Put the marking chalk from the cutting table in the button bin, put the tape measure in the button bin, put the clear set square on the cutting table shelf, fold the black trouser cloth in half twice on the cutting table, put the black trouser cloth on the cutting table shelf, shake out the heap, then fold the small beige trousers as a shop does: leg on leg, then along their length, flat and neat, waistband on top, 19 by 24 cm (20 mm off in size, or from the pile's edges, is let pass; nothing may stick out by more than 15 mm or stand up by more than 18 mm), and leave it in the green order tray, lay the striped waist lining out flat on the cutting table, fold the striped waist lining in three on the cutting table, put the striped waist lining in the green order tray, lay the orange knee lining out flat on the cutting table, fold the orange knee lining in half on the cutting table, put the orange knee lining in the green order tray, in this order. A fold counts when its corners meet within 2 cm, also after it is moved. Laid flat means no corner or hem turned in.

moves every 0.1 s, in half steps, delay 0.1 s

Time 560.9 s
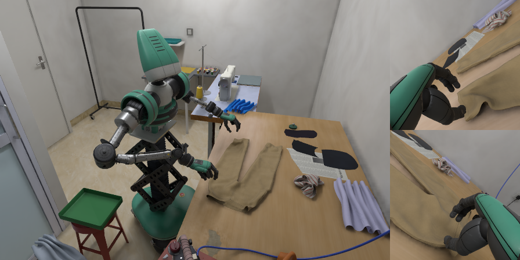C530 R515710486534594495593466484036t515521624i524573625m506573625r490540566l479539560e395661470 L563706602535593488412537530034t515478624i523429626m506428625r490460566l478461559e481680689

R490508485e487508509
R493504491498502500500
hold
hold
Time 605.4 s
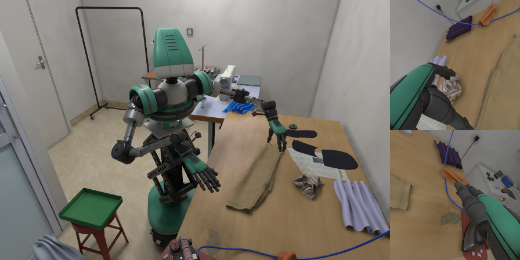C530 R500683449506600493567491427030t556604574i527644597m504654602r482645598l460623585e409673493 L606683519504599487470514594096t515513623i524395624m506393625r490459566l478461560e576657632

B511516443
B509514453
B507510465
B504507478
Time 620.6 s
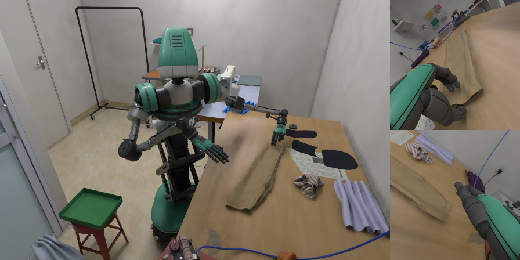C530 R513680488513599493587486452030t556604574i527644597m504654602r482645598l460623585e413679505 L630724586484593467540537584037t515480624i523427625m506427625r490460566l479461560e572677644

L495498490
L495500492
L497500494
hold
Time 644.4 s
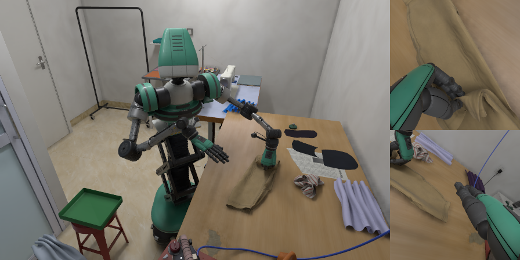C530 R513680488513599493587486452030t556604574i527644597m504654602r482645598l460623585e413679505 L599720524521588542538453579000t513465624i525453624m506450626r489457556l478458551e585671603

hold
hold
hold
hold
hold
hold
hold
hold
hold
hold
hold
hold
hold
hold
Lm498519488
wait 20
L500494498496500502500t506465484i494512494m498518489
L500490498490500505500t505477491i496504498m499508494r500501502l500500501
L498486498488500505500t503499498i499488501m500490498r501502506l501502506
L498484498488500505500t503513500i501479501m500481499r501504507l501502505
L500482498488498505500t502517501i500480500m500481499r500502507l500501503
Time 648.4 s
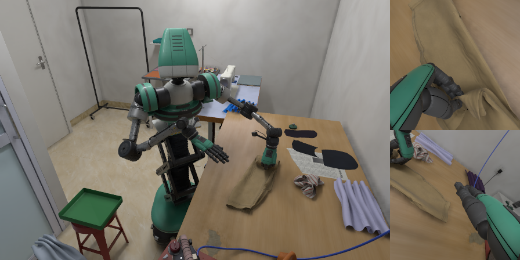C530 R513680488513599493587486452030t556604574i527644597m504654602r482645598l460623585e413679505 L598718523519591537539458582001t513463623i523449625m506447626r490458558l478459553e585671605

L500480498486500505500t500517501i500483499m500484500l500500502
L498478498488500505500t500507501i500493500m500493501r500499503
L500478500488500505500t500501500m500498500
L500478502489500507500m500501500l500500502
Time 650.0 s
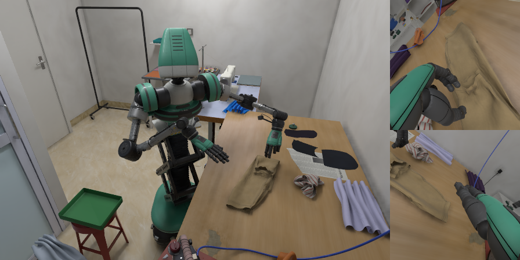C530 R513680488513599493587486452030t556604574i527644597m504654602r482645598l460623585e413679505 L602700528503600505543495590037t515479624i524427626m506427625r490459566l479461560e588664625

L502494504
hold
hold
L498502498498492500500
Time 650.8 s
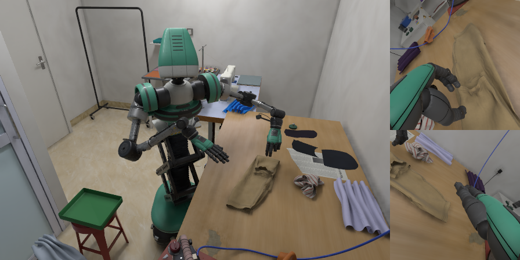C530 R513680488513599493587486452030t556604574i527644597m504654602r482645598l460623585e413679505 L602699528502600497532502595037t515479624i524427626m506427625r490459566l479461560e588662630

L483510496492468497500
L483510496492468497500
L483510496492468497500
L483510494490468497500
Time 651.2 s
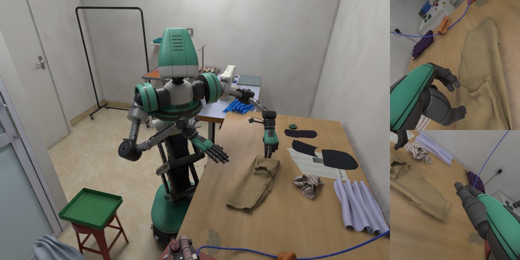C530 R513680488513599493587486452030t556604574i527644597m504654602r482645598l460623585e413679505 L599701527505600493511507599037t515479624i524427626m506427625r490459566l479461560e586660637

L483510494490468497500
L483510496492468497500
L483510496492468499500
L483510494492468499500
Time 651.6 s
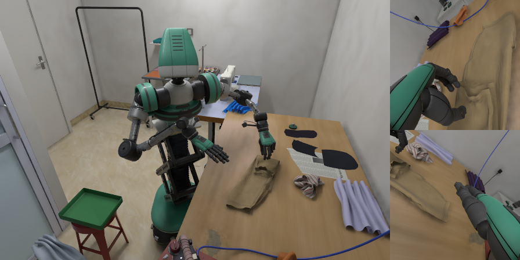C530 R513680488513599493587486452030t556604574i527644597m504654602r482645598l460623585e413679505 L595703526510599487485514598037t515479624i524427626m506427625r490459566l479461560e583664640

L483510494492468497500
L485510494492468497500
L485510494492468497500
L483510494492468497500
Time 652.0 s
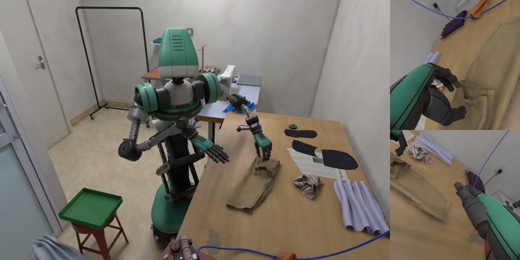C530 R513680488513599493587486452030t556604574i527644597m504654602r482645598l460623585e413679505 L592706525514598483462521590037t515479624i524427626m506427625r490459566l479461560e577674640

L483510494492468497500
L483510494492468497500
L483510494492468497500e467542475
L483510494494468497500
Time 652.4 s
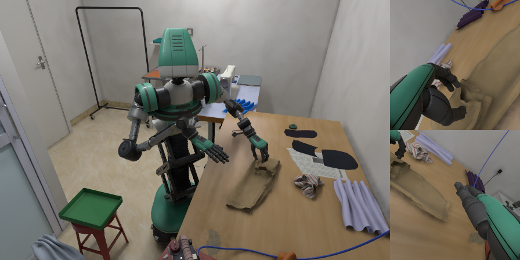C530 R513680488513599493587486452030t556604574i527644597m504654602r482645598l460623585e413679505 L589708523520596481443527577037t515479624i524427626m506427625r490459566l479461560e569685636

L483510494494468497500
L485510494492468497500
L485510494492470497500
L487508495494476497500
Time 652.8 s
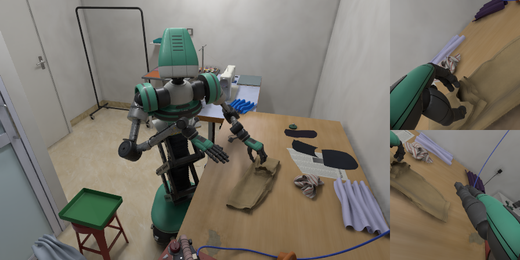C530 R513680488513599493587486452030t556604574i527644597m504654602r482645598l460623585e413679505 L586710522526595481427533560037t515479624i524427626m506427625r490459566l479461560e562693630

L490506497496482496500
L494504499498490498500
L498500498
hold
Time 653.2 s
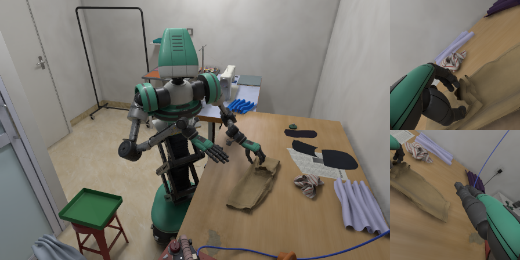C530 R513680488513599493587486452030t556604574i527644597m504654602r482645598l460623585e413679505 L584711521530593481421536550037t515479624i524427626m506427625r490459566l479461560e556698626

hold
hold
Lt515495501i501490500m500495502r500501501
Lt540474493i502467496m500479504r500502515l500501504
Lt551453477i502447486m500444495r496477547l496492529
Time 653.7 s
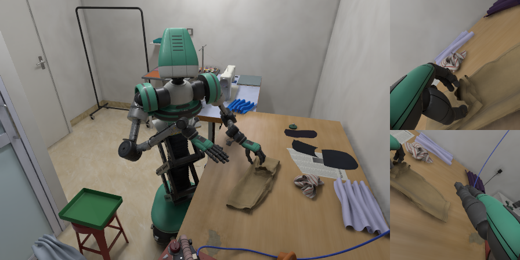C530 R513680488513599493587486452030t556604574i527644597m504654602r482645598l460623585e413679505 L584711521530594481421535550039t523477625i524422626m506424626r490460567l479461560e556698626

Lt537438461i502444474m499430479r492425549l487458544
Lt503437454i501461475m498445474r491395514l478424525
Lt486458468i500482485r496417486l483428500
Lt489482486i500493493m499490491l493456484
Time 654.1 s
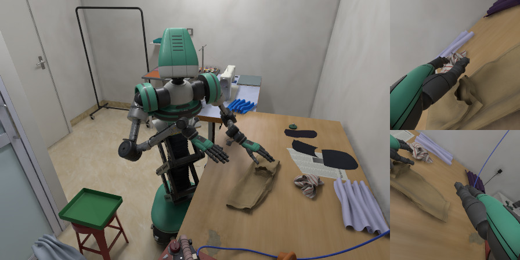C530 R513680488513599493587486452030t556604574i527644597m504654602r482645598l460623585e413679505 L584711521530594481421535550035t569407580i527361601m505352608r482375614l461407604e556698626

Lt492496500r501491490l500484487
L500502500t497499500l501493493
L500510500
L500520502
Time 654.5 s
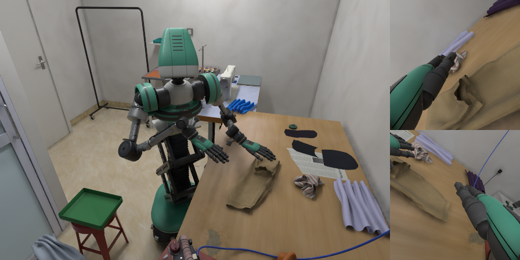C530 R513680488513599493587486452030t556604574i527644597m504654602r482645598l460623585e413679505 L584712521530593481421536550030t556397575i527357597m504346602r483356598l460378586e556698626

L500534502
L498544500
L498548500
L500548500e495500509
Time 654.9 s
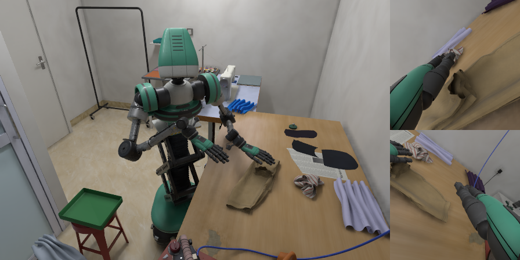C530 R513680488513599493587486452030t556604574i527644597m504654602r482645598l460623585e413679505 L584718521530594481421535550029t555396574i527357597m504347603r483356597l460377585e555698627

L500550500e497500506
L500550502e492502505
L498548502e490504503
L498546500e490502501
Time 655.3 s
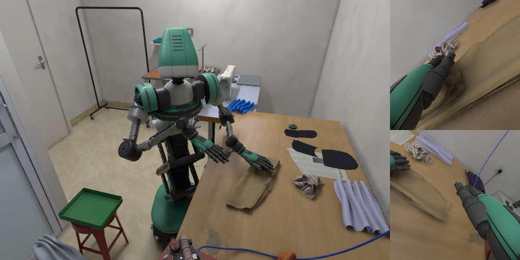C530 R513681488513599493587486452030t556604574i527644597m504654602r482645598l460623585e413679505 L584729521530594481421535550029t556396574i527357597m504347603r483356597l460377585e553698629

L498538500
L500526500
L500514500
L500504500
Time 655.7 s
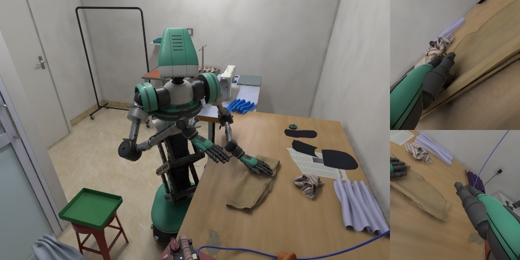C530 R513680488513599493587486452030t556604574i527644597m504654602r482645598l460623585e413679506 L584737521530593481421535550029t556396574i527357597m504347603r483356597l460377585e551699629

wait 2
L500502500m500500499
L500504500
L500504500
Lm500500499
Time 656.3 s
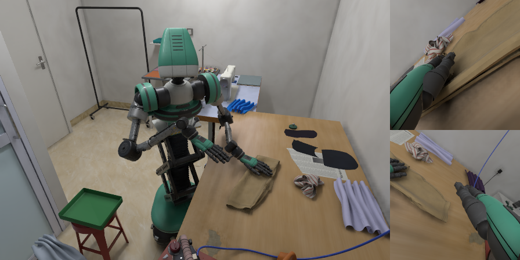C530 R513680488513599493587486452030t556604574i527644597m504654602r482645598l460623585e413679506 L584738521530593481421536550029t556396574i527357597m504348604r483356597l460377585e551699629

Lm500500499
Lm500500498
Lm500500497
hold
L500502500m500497493
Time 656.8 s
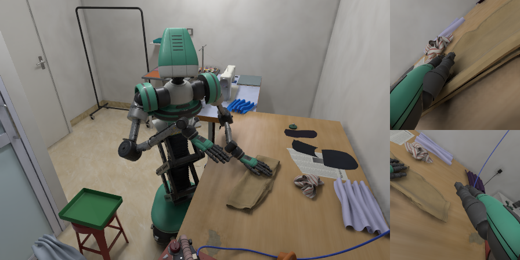C530 R513680488513599493587486452030t556604574i527644597m504654602r482645598l460623585e413679506 L584738521530593481421536550028t556396574i527357597m504349606r483356597l460377585e551699629

L500504500m500496493
L500504500m500499498
Lm500500502
Lm500501504
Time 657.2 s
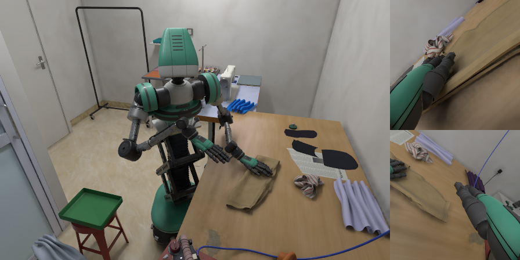C530 R513680488513599493587486452030t556604574i527644597m504654602r482645598l460623585e413679506 L584739521530593481421536550030t556396574i527357597m504346598r483355597l460377585e551699629

Lm500501503
Lm500501502
hold
L500502500
L500504500
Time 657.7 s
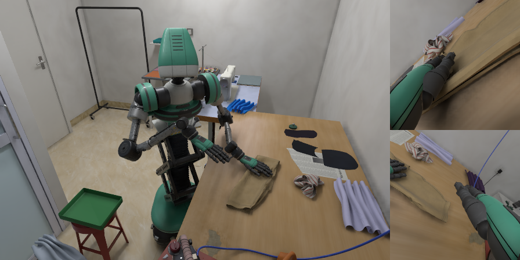C530 R513680488513599493587486452030t556604574i527644597m504654602r482645598l460623585e413679506 L584739521530593481421536550030t556396574i527357597m504346601r483355597l460377585e551699629

L500504500m500501501
hold
hold
hold
Lm500501502
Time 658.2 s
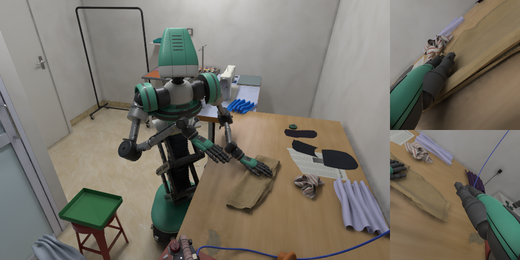C530 R513680488513599493587486452030t556604574i527644597m504654602r482645598l460623585e413679506 L584740521530593481421536550029t556396574i527357597m504346601r483355597l460377585e551699629

hold
L500502500
hold
hold
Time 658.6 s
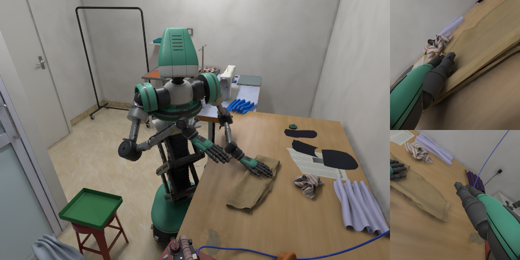C530 R513680488513599493587486452030t556604574i527644597m504654602r482645598l460623585e413679506 L584740521531593481421536550030t556396574i527357597m504346602r483355597l460377585e551699629

Lr499500501
L500502500
L500504502m501502502
L500506502
hold
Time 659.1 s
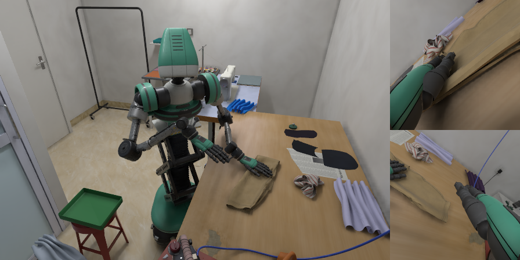C530 R513680488513599493587486452030t556604574i527644597m504654602r482645598l460623585e413679506 L584740521531593481421536550030t556396574i527357597m504346602r482355597l460377585e551699629

Lr500501501
hold
Lm500503503
hold
L500504500
L500508500
Lm500503503
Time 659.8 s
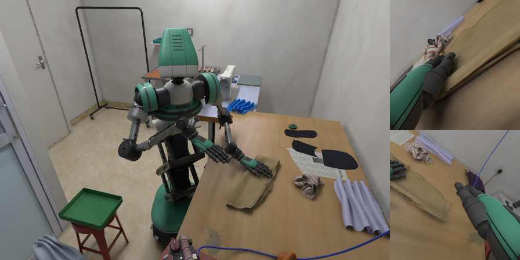C530 R513680488513599493587486452030t556604574i527644597m504654602r482645598l460623585e413679506 L584740521531593481422536550030t556396574i527357597m504346601r482355597l460377585e551699629

Lr500501502
Lm500504504
hold
Lm500504505r500502502
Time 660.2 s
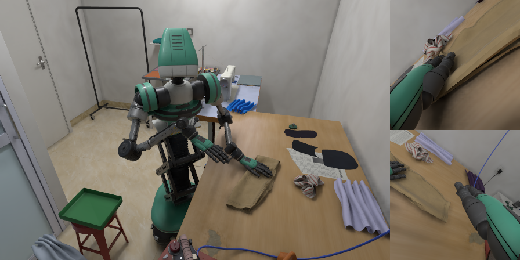C530 R513680488513599493587486452030t556604574i527644597m504654602r482645598l460623585e413679506 L584741521531593481422537550030t556396574i527356597m504346600r482354597l460377585e550699629

hold
L500494500m500504505
L500482500m500505505
L500464500
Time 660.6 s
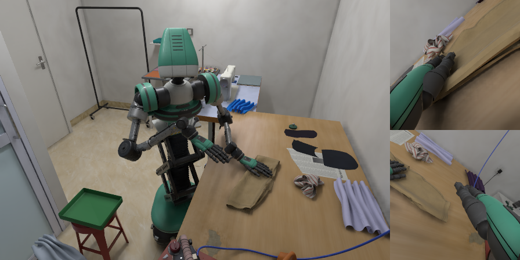C530 R513680488513599493587486452030t556604574i527644597m504654602r482645598l460623585e413679506 L584740521531593481422537550030t556396574i527356597m504346602r482355598l460377585e550699629

L500452500r500500499
L502446502m500499499e516494500
L505452506m500497497r500499499e519492504
L514470521m500496497
